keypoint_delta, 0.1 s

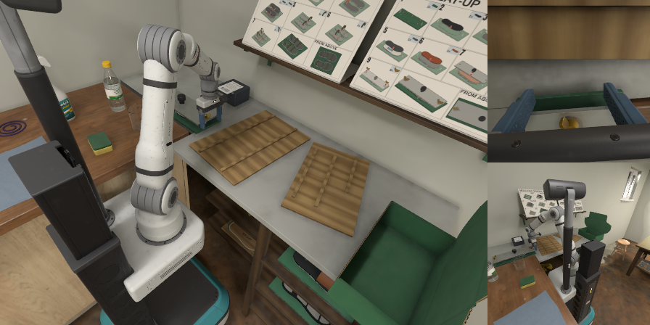R -86 671 973, 4 100 -4, -67 0 -74, 83. Base. Camera 711, 6 68 73, 100 -8 0

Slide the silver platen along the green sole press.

R501500499497499503497499503 B500500500
